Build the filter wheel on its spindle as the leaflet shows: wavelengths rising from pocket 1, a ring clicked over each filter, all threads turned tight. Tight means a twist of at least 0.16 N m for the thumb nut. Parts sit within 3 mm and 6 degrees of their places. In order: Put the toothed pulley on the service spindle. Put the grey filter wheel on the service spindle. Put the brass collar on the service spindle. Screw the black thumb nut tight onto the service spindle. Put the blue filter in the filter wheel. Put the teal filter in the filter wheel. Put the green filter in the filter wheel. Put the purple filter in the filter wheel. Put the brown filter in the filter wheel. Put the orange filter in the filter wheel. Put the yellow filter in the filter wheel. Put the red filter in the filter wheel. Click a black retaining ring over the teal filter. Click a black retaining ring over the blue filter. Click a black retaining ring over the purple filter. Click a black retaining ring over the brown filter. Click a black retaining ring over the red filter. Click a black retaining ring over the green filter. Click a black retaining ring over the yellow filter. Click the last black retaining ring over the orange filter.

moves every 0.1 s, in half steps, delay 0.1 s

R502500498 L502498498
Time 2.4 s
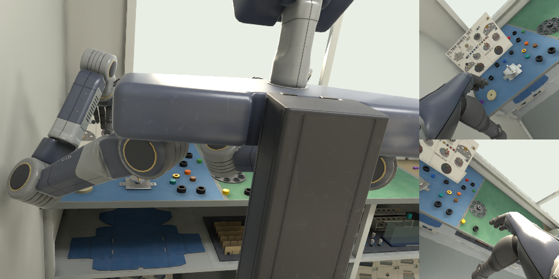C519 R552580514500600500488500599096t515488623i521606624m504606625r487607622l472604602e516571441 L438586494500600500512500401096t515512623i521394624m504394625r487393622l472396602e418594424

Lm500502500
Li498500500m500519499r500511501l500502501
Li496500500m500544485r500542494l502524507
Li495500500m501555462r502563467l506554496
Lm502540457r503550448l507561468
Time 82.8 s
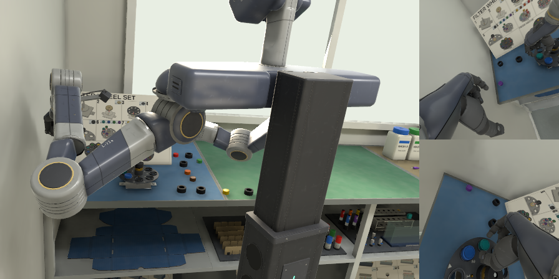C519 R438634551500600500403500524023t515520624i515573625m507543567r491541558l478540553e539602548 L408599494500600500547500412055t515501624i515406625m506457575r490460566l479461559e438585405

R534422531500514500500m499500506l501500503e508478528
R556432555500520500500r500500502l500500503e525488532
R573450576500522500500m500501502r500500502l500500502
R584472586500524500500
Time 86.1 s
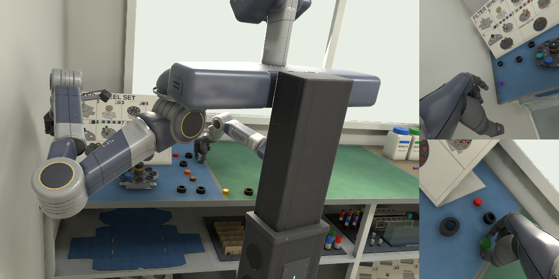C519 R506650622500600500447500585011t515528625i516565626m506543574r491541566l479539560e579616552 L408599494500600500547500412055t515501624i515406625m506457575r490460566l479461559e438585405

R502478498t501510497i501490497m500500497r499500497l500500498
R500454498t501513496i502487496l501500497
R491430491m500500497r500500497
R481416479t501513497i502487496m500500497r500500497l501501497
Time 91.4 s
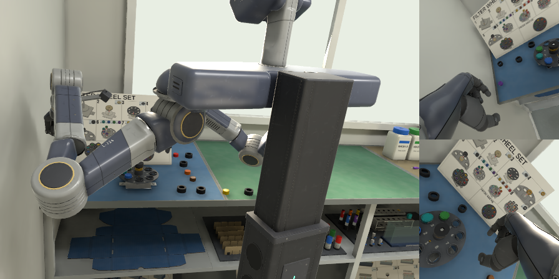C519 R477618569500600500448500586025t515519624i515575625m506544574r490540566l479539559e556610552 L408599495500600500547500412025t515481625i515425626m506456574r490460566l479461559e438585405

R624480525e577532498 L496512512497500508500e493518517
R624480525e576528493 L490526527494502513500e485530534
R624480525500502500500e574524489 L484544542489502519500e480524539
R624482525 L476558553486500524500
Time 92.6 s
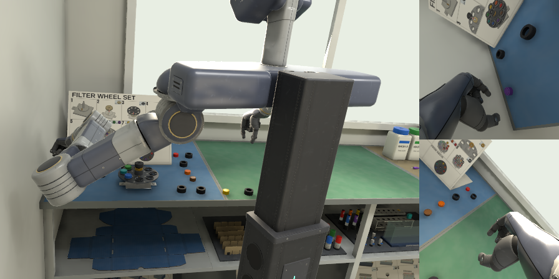C519 R556605585500600500451500587025t515519624i515575625m506544574r490540566l479539559e598621541 L389636526451584474546499411025t515481625i515425626m506456574r490460566l479461559e426596437

R622480524500502500500e570482490 L483552532499500508500
R620480524e579476484 L492538515
R610482521500502500500e588464477 L497522504
R599484517e585462472
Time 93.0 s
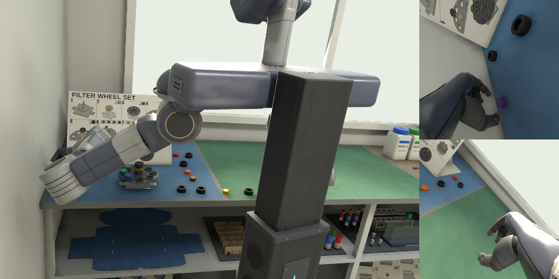C519 R581601591500600500452500588025t515519624i515575625m506544574r490540566l479539559e616616537 L387645531449582474546500411025t515481625i515425626m506456574r490460566l479461559e427599442

R575486513500502500500e564468475
R551490510e545476483
R525496506e524486489
R508498501
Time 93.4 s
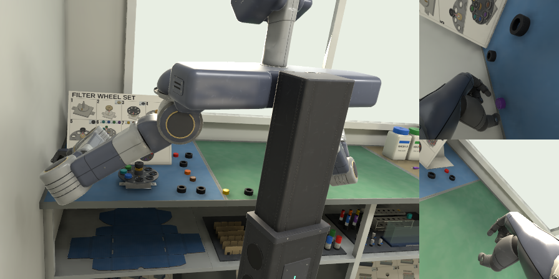C519 R593599593500600500453500588025t515519624i515575625m506544574r490540566l479539559e627611533 L387645531449582474546500411025t515481625i515425626m506456574r490460566l479461559e427600442

hold
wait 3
R501500496 L500498498
L498500498
R500500498
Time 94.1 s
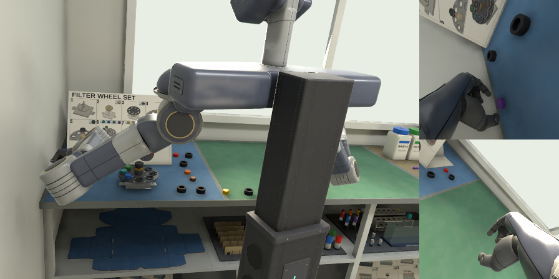C519 R593599593500600500453500588025t515519624i515575625m506544574r490540566l479539559e627611532 L387645531449582474546500411025t515481625i515425626m506456574r490460566l479461559e427599442

hold
hold
L502510498t500496500i500505500
L502520498t500495500i500506500
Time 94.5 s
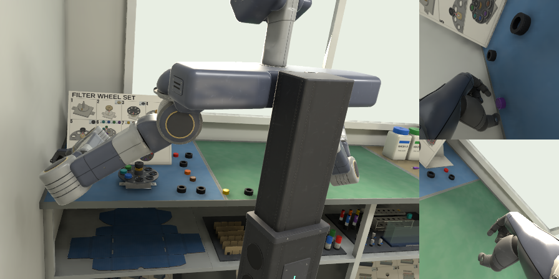C519 R593599593500600500453500588025t515519624i515575625m506544574r490540566l479539559e626611532 L386646531449582474546500411024t515480625i515426626m506456574r490460566l479461559e427600442

L500522498t500495500i500506500
L500518498t500495500i500506500
L500510498t500495500i500506500
Lt500495500i500506500
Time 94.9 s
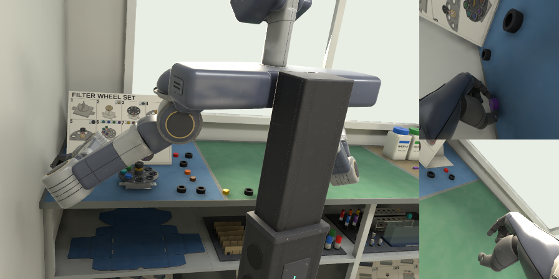C519 R593599593500600500453500588025t515519624i515575625m506544574r490540566l479539559e626611532 L386650531449582474546500411014t515474625i515434626m506456574r490460566l479461559e428602442

L502500498t500495500i501506500
Lt500497499i500504499
Lt500493498i501508497m500501498r500500498l500500499
L500496498t501489497i502512496m500500497r500500497l500500497
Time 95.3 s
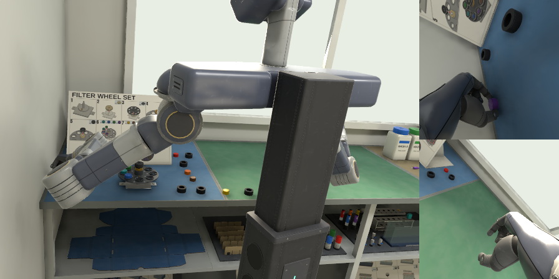C519 R593599593500600500453500588025t515519624i515575625m506544574r490540566l479539559e626611532 L387650531449582474546500411011t515472625i515437626m506456574r490460566l479461559e428602442

L500478498t501488496m500500497r500500497
L506460499t501487497i501512497m500500497r500500497l501499497
L532452501t501487497m500500497r500500497e489484504
L564450506i502513496m500500497r500500497l501499498e490488513
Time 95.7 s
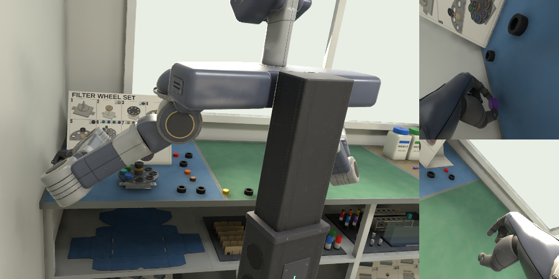C519 R593599593500600500453500588025t515519624i515575625m506544574r490540566l479539559e626611532 L389643531449582474546500411010t515471624i515437626m506456570r490460562l479460555e427600442

L590456509500502500500m500500497r500500497l500500498
R500500498 L603462512500506500500t501487496m500500497l500500498
L611468513498516500500m500500497r500499497l500500498
L614472511498526500500m500500497l500499498e497500518
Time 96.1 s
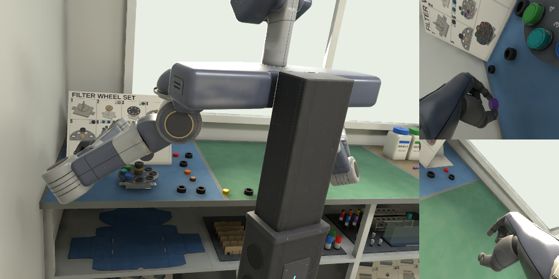C519 R593599593500600500453500588025t515519624i515575625m506544574r490540566l479539559e626611532 L411634534447582477540500408010t515472624i516438626m506456566r490460559l479460553e427601446

L612476511500538500500e495494509
L612478511500546500500m500499497r499499499l500499499e493492503
L612480509500552498500e493490503
L610484509500554498500e491488503
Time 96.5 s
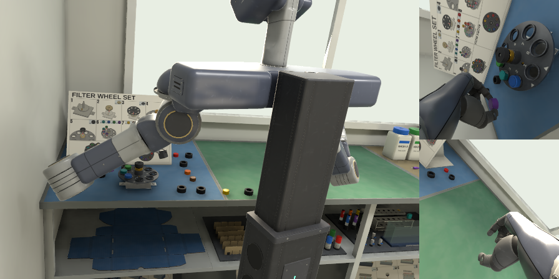C519 R593599593500600500453500588025t515519624i515575625m506544574r490540566l479539559e626611532 L435630537442582496508500400010t515472624i516438626m506455563r490459557l478458551e426599448

L598496509500552500500t502487497r500498499
L582506508500544500500
L552520504500528498500
L526530500500514498500
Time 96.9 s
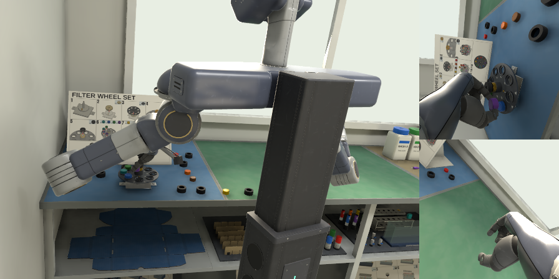C519 R593599593500600500453500588025t515519624i515575625m506544574r490540566l479539559e626611532 L453631540444582514476500403011t516472624i516438625m506455563r490457556l478458551e425598448

L508522499
hold
L498500498
hold
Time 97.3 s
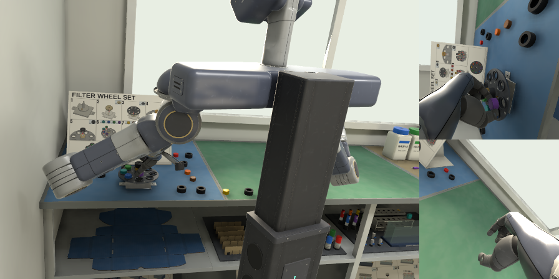C519 R593599593500600500453500588025t515519624i515575625m506544574r490540566l479539559e626611532 L454634540444582515474500403011t516472624i516438625m506455563r490457556l478458551e426599447

L498500498
L498508500
L498516502
L498518502
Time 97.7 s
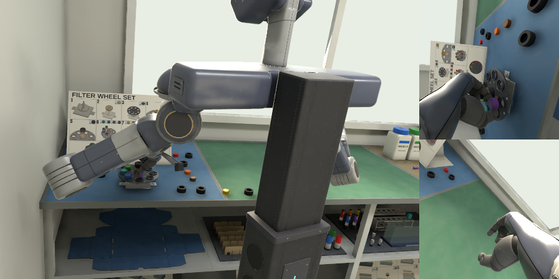C519 R593599593500600500453500588025t515519624i515575625m506544574r490540566l479539559e626611532 L454636541444582515474500403011t516472624i516438625m506455563r490457556l478458551e426600447

L498514500
L500510498
L501508496
L501508496
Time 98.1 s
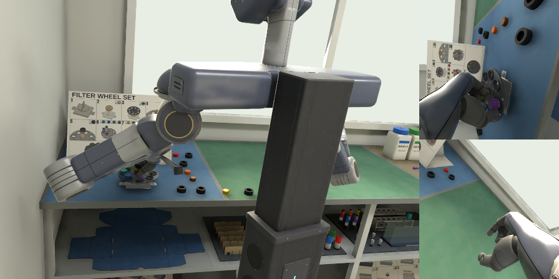C519 R593599593500600500453500588025t515519624i515575625m506544574r490540566l479539559e626611532 L454638541444582515474500403011t516472624i516438625m506455563r490457556l478458551e427600446

hold
L498502500
hold
hold
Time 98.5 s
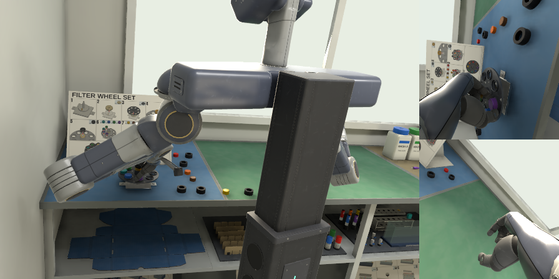C519 R593599593500600500453500588025t515519624i515575625m506544574r490540566l479539559e626611532 L454639541444582515474500403011t516472624i516438625m506455563r490457556l478458551e427601446

Lt501490497i501509497
L500500498498500500500t500497499i500503499
L500498498498502500500t500501500i500499500
Lt500502500i500498500
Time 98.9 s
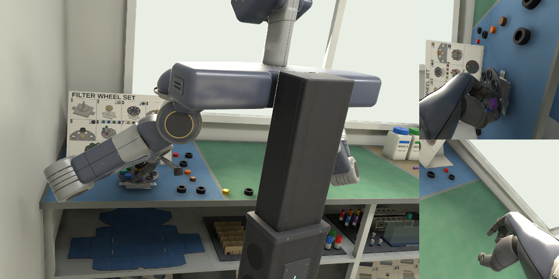C519 R593599593500600500453500588025t515519624i515575625m506544574r490540566l479539559e626611532 L454639541445582515474499404012t515473624i515437625m506455563r490457556l478458551e427600446

Lt500503500i500497500
L500494498t500504500i500496500
L498478500499500492500t500508500i500490500m500501505r500502503l500501501
L502466502497500481500t500506500m500501506r500503504l501502505
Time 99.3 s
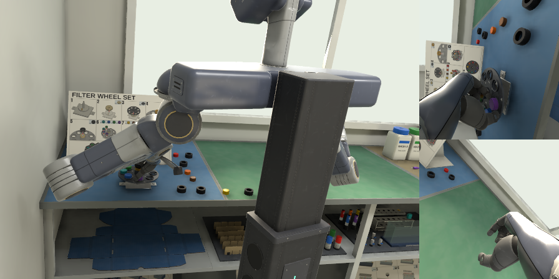C519 R593599593500600500453500588025t515519624i515575625m506544574r490540566l479539559e626611532 L454637541447583514473500404020t515478624i515431625m506455564r490458557l478459551e426599446

L525472520493506477500m500500506r500500505l500501504
L555486539493514479500t500501500m500500506r500501503l500501503e490492563
L575502554493518479500m500501505r500500502l500500502e498498581
L584512561493520479500m500501504r500500502e509504586
